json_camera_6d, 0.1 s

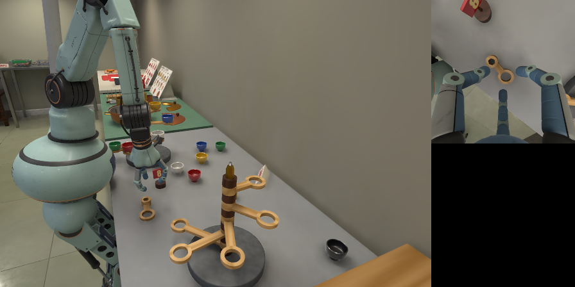R -227 130 880, 1 85 53, 62 41 -67, 53, tips 0 -35 147, 30 17 146, -30 17 147. Base. Camera 595, 2 -92 -40
{"arm": {"position": [-0.227, 0.130, 0.880], "rotation": [0.784, -0.340, 0.519, 0.620, 0.412, -0.667], "gripper": 0.053, "thumb": [0.000, -0.035, 0.147], "index": [0.030, 0.017, 0.146], "middle": [-0.030, 0.017, 0.147]}, "base": [0.000, 0.000, 0.000]}

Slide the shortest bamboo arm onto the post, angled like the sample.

{"arm": {"position": [-0.245, 0.149, 0.905], "rotation": [0.924, -0.185, 0.334, 0.381, 0.495, -0.781], "gripper": 0.053, "thumb": [0.000, -0.035, 0.147], "index": [0.030, 0.017, 0.146], "middle": [-0.030, 0.017, 0.147]}, "base": [0.000, 0.000, 0.000]}
